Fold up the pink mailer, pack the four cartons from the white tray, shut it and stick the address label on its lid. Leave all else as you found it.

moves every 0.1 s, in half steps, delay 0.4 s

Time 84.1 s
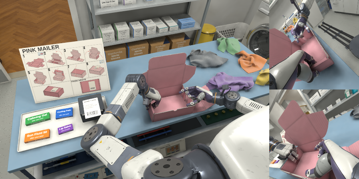C547 R568689411409532474473502596051t515502624i515592625m506544574r490540566l478539559e671657341 L523698402489599500405489471004t516469625i523450623m506450621r490457552l478458550e473644325

Rt496498500 Lt500479493i499500500
Ri496506499m501499500 Lt500479494m500499500
hold
Rr500499500 L496542495493498491500t500489498i501500500r500500503
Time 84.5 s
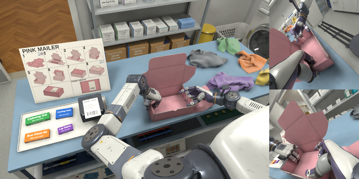C547 R568689411409532474473502596050t515502624i515591625m506543574r490540566l478539559e671657342 L523698402488599501405488471006t516471625i523451623m506449622r490458550l478458550e474644325

Ri496505498 L494522495495498486500t500499500i501500500m500501500r500500501
L494504495495500484500t500501499i501498500m500498500
L492490496496500482500t501503499i500495500m500496500
Rt495501499i496508498r500501501 L493472498501498484500t501507499i501486502m500487502r500502502l500501501e480494488
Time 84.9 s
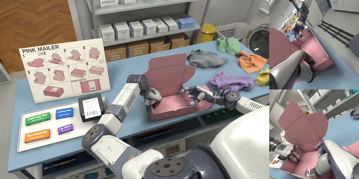C547 R568689411409532474473501596052t515500625i515592626m506543574r490540566l478539559e671657341 L524699402487599501405488471007t516472625i522451623m506448622r490458550l478458550e474644325

Ri496509498m499501500 L494452502501498489500t500518499i501474503m500476503r500502505l501503503
L499436506501500492500t499526499i501466502m500470503r500501507l501502505
Ri496509498 L499426506501500492500t499528499i500461500m500467502r500500507
L504430505501500492500t499521499i500472499m500470500r500501505
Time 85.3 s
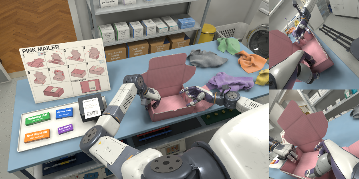C547 R568689412409532474473501596051t516500625i515590626m507543574r490539566l478539559e671657341 L523696401496600499404496471014t516475625i523447623m506445622r490458551l478458551e472645323

L505442506r500500507l500499503
L506464508t500504499i500496499
Ri495507497 L505484509l500500502
Lr499500502l500500501
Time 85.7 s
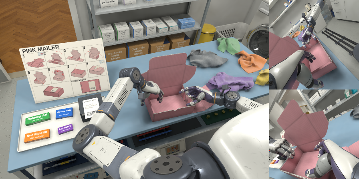C547 R568689412409532474473501596051t516502624i515592626m506544574r490540566l478539559e671657341 L523682401502600501404502471085t515505624i524402626m506407626r491460559l479461556e468642322

Rm500500501
L499506506l501500501
Ri495509498r500500499
hold
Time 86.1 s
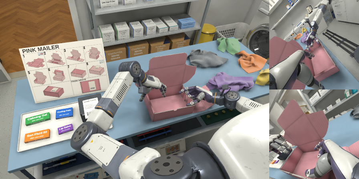C547 R568689411409532474473502596051t516502624i515591626m506544574r490540567l478539559e671657341 L524675401503600501404503471096t515512623i524395624m506394625r491460565l478460558e466639324

Rt495488498i494519495 L512504509498488501500l500501500
Rt495483496i494524492 L531500514498468504500
Rt496483496i494524491 L548498519498452504500
Rt497487496i494516492m500500501 L554498521498446504500
Ri494504496 L555506518498448501500
Rt497492497i494500499r500500501 L552514518498450501500
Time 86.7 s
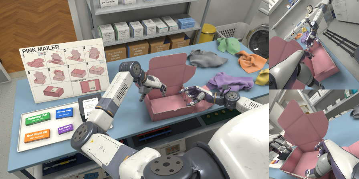C547 R568689411409532474473501596054t516500624i515595626m506544574r490540566l478539559e671657341 L524675402503600501405503468096t515512623i524394624m506394625r490460566l479461559e467639324

Rt498494497i495497500 L538534516498460501500
Rt498495498i495494502m500501502 L524556512500476500500
Rt498495499i495491503 L511574507500490500500
Rt497496499i495491503 L504584502
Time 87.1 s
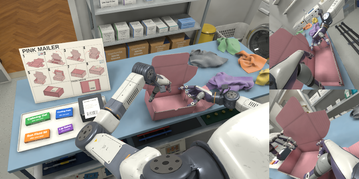C547 R568690412409532475474501596073t516491623i515614619m506543574r490540566l478539559e671657341 L535675405500600500422500437096t515512623i524394624m506394625r490460566l479461559e470642325

Rt497497499i495491502 L501584502
Rt497498499i496492502 L501580502
Rt496498499i496493501 L501568502
Rt496499499 L501554502
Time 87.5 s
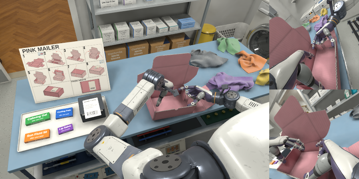C547 R568690413409532475474501596069t517491623i515608622m506543574r490540566l478539559e671657341 L540685407500600499436500423096t515512623i524394624m506394625r490460566l479461559e476647324

R505502496497500500500i496495500 L498544501
R510480497500500497500t495499499i497497500 L498542501
R521454504507494489500i497497501 L497546500
R535432516514482476500i501502501
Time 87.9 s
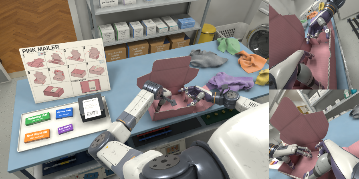C547 R568690413408532475474502597064t517492623i515600625m506543574r490540566l478539559e671657341 L540700407500600499436500423096t515512623i524394624m506394625r490460566l479461559e479652321

R551432529520472464500t500497500i503508499m500500499e562390573 L495544496t500497501m500495502
R565444538523462454500t502496501i503509498
R572458540524456453500t502496500 Lt500495502m500493502
R571466539528454455500t502498500i501503499 Lm499492502
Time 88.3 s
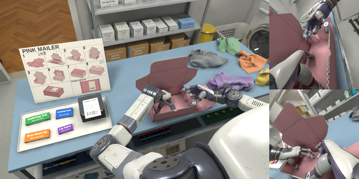C547 R570685412410535475473501596061t513494623i512595626m506544575r490540566l478539559e675652344 L541703407502600503436504423096t515515622i524394624m507397624r490460566l479461559e480653320

R560478532535454463500 Lt500494502m499492502
R550490525545452473500 Lm499491502
R541500516549450482500 Lt501494502m499490501
R539504515550452486500 Lt501494502
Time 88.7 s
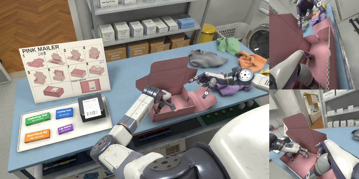C547 R583674417432564464450497587071t514488623i515604624m506544575r490540566l478539559e685633356 L541703408502600504436504423096t515515622i524394624m507398624r490460566l479461559e480653320

R539508515550452489500 Lt501494502m499489501
R535512513546450494500 Lt501493502
R527516512539446505500 Lm499488500
R518520514534444517500
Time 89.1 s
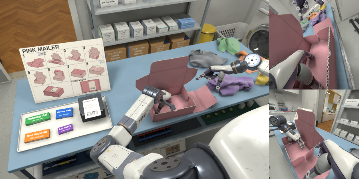C547 R595671420460586469424487563070t515488623i515603625m506544575r490540566l478539559e686628360 L541703407502600504436505423096t515514622i524394624m507397625r490460566l479461559e480654319

R512526516528440526500 Lm499488499
R511528514525438529500 Lm499487499
R505522514520450522500
R501512512510474513500e478508517 Lt501493502m499487498
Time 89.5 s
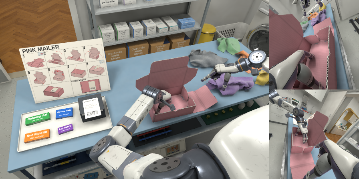C547 R603672421470595487407474526070t515488623i515603625m506544575r490540566l478539559e686628359 L541703407502600505436505423096t515513623i524394624m507396626r490460566l479461559e480654319

hold
hold
R501506507499500498500 Lt501491503m499499500
Lm499502501
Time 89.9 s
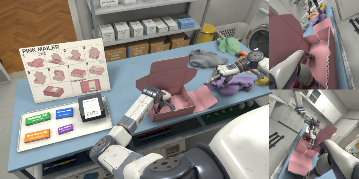C547 R605676422458590491412457483070t515488623i515603625m506544575r490540566l478539559e677637362 L541703407502600504436505423096t515513623i524394624m507394626r490460566l479461559e480653319

L495542496494500502500t501490503m499504502
Lt501490503m499506503
Ri501502499m500500502 Lt501489503m499508503
R499504508i503503500m499502518 Lm499510503
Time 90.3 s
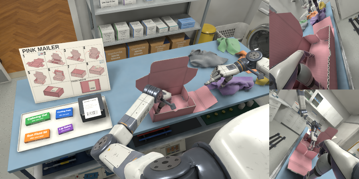C547 R605676423457590490413455479070t515488623i515603625m506544575r490540566l478539559e677636363 L541703407501600502436502423096t515514622i524394624m506383623r490460566l479461559e480653320

Ri506503499m498517538 Lt501488503m500512503
Ri507502500m499548545 Lm500513504
Ri505501500m501558529 Lt501486504m500515504
Rm502537510 Lm500517503
Rm501519500 Li500499500m500518504
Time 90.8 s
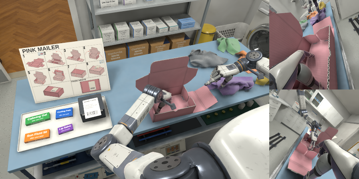C547 R605676423457590490413456479070t515488623i517603625m506543581r490540566l478539559e677636363 L541703408501600503436503423096t515515622i524394624m506384623r490460566l479461559e481653320

Lt500486504m500520504
Rm500505500 Li500498499m500521503
Lt500487504i500497499m500523504
Lm500524504
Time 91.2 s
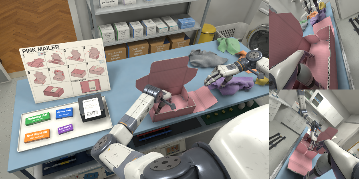C547 R605676423457590490413456479096t515488623i523606624m506599626r490540566l478539559e677636363 L541703408501600503436503423096t515515622i524395625m506385623r490460566l479461559e481653320

Lt500486504m500525504
Lt500485504i500497499m500526503
Lm500527503
Lt500484504m500528503
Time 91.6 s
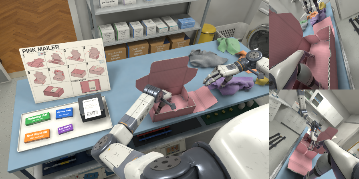C547 R605676423457590490413456479096t515488623i524606624m506606625r490540566l478539559e677636363 L541703408501600503436503423096t515516622i524396625m506387623r490460566l479461559e481653320

Li500501500m500529503
Lm500529503
Lt499485504m500530503
Lt499486504
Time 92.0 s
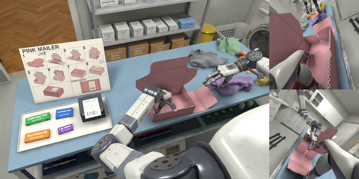C547 R605676423457590490413456479096t515488623i524606624m506606625r490540566l478539559e677636363 L541703408501600504436504423096t515517621i524392624m506388624r490460566l479461559e481653320

Lt499487504m499530503
L490542490t499487503m499530502
Lt499487503m499530502
Lt499487503m500530502
Lm500530502
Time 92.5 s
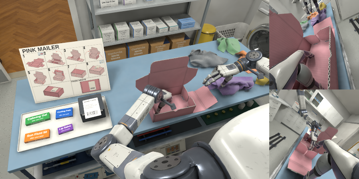C547 R605676423457590490413456479096t515488623i524606624m506606625r490540566l478539559e677636363 L542703408502600504436504423096t515518621i524394624m506391624r490460566l479461559e481653320

hold
Lt499491502m500529502
hold
hold
Lm500527502
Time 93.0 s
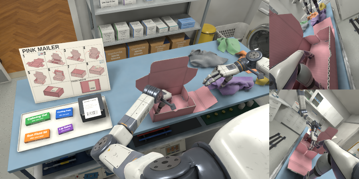C547 R605676423457590490413456479096t515488623i524606624m506606625r490540566l478539559e677636363 L541703408502600504436504423096t515515622i524394624m506394625r490460566l479461559e480653320

Lm500526502
hold
hold
Lm500525502
hold
hold
Lm500524502
hold
hold
Lm500523502
hold
hold
Lm500522502
hold
Lt499493502
Lt499493501
Lm500521502
hold
Lm500520502
Lt499493501
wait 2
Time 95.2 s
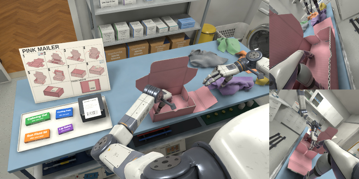C547 R605676423457590490413456479096t515488623i524606624m506606625r490540566l478539559e677636363 L541703408502600504436504423096t515514622i524394624m506395625r490460566l479461559e480653320

Lm500520502
R498508507t500508501i500494501m500495500 Lm500519502
R504526512498498504500t500516501i500485501m500488500
R511548517496498508500t500515501i500486501m500488500
R512560516496498511500t500512500i500488500m500488500 Lt499493502m500519502
R507560509494498512500i500496500m500490500 Lm500518502
R499554506495500514500i500496500m500495500
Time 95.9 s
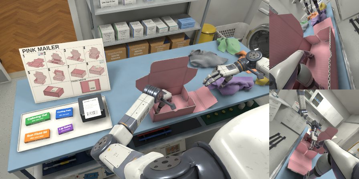C547 R605677423457590490413456479094t515493624i524601625m506603625r490540566l478539559e677636363 L541703408502600504436504423096t515515621i524394624m506395625r490460566l479461559e480653320

R492546503495500514500t500502500i500499500m501500500
R490532503497500510500t500506500i500497500m500499500r500500499
R487518503499500506500t499500500i500499500m500498500 Lm500516503
R480506500t500498500
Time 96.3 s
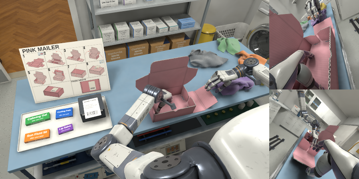C547 R607687424449585487417448479064t515508624i524587626m506588625r490540566l478539559e671641364 L542703408502600504436504423096t515515621i524394624m506396625r490460566l479461559e480653320

R470502498t500497500 Lm499516503
R468498497499500496500 Lm499516503
R470496498499500493500 Lm500516503
R473494498501500492500
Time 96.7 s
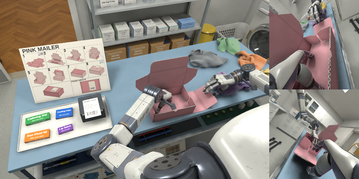C547 R605692424444582486421442480060t515511624i523585626m506586625r490540566l478539559e666645365 L541703408502600504436504423096t515515622i524394624m506395625r490460566l479461559e481653320

R470496498501500492500e510494500 Lm500515502
R470508498501500492500
R474522500501500494500
R477528500500500497500 Lm500515503
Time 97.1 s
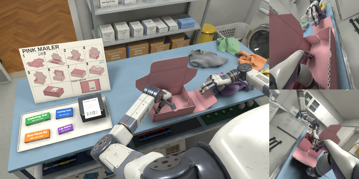C547 R599691422446583486419445480062t515508624i523585626m506586626r490540566l478539559e666646364 L541703408502600504436504423096t514514622i524394624m506395625r490460566l479461559e480653320

R483526501 Lm500514503
R486508501499500496500t500501500
R486492501501500492500 Lt500494501
R481476502503500488500 Lm500514503
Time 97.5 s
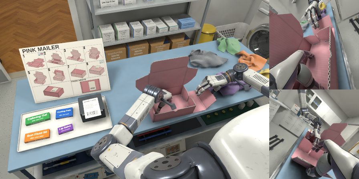C547 R594693421451586487417449479063t515508624i523585626m506586625r490540566l478539559e667646364 L541703408502600504436504423096t514514622i524394624m506395625r490460566l479461559e480653320

R477472500505500484500t500502500
R470470498506500478500
R464472495505500474500 Lm500514503
R456474496507500469500t501504501
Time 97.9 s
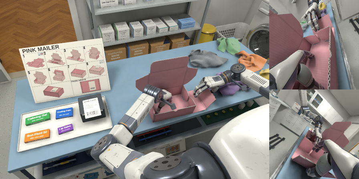C547 R592693420454588488415453479063t515507624i523585626m506586626r490540566l478539559e666646364 L541703408501600504436504423096t515514622i524394624m506394625r490460566l479461559e480653320

R451480495509500465500
R448486492509500463500t501505500
R445490492509500463500 Lm500513503
R449496494507500467500t500506500
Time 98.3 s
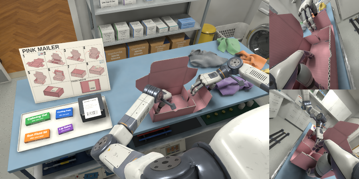C547 R587687418469595492408468477064t515506624i523585626m506586626r490540566l478539559e669642366 L541703408501600504436504423096t515514622i524394624m506394625r490460566l479461559e480653320

R455498494505500474500e465486533
R462504494504500479500t500508500r500500501
R470506498503500485500
R480508500501500492500t501510500
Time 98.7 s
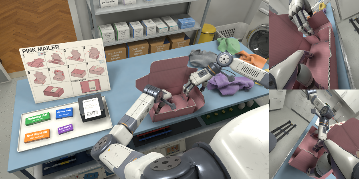C547 R578683416495600499403495476065t515505624i523585626m506586626r490540566l478539559e665638373 L541703408501600504436504423096t515514622i524394624m506394625r490460566l479461559e480653320

R494508505497500500500t501511500
R525500513494500518500t501512500r500500499
R558490523489500534500t501512500
R583482529487500545500t501511500
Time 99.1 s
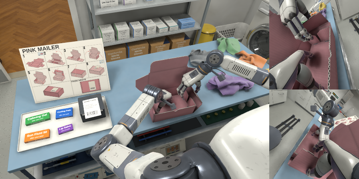C547 R572682414509600503403510476066t515504624i523585626m506586626r490540567l478539559e658636378 L541703408501600504436504423096t515514622i524394624m506394625r490460566l479461559e480653320

R589478532487500548500
R590478534487500545500t500502500
R593482534488500543500t499497500
R593490534488500540500t499493500 Lt501494501
